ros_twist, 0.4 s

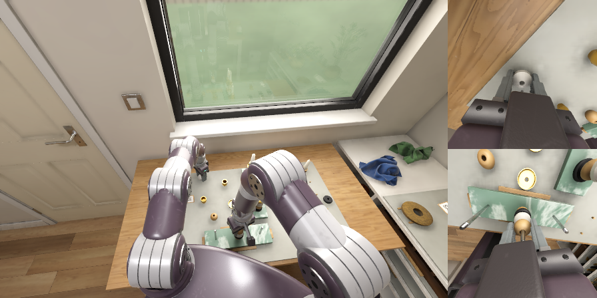R 289 50 123, -1 0 -100, 72 -69 0, 34. L 538 336 27, -1 -1 -100, -51 -86 1, 38. Base. Camera 18 28 907, 64 21 -74, 32 -95 0

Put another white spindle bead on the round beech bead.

right_twist: {linear: {x: 0.000, y: 0.001, z: 0.019}, angular: {x: 0.00, y: -0.01, z: -0.01}}
right_gripper: {position: 0.049}
left_twist: {linear: {x: -0.001, y: -0.005, z: 0.017}, angular: {x: 0.00, y: 0.00, z: 0.00}}
left_gripper: {position: 0.028}
cmd_vel: {linear: {x: 0.000, y: 0.000}, angular: {z: 0.000}}
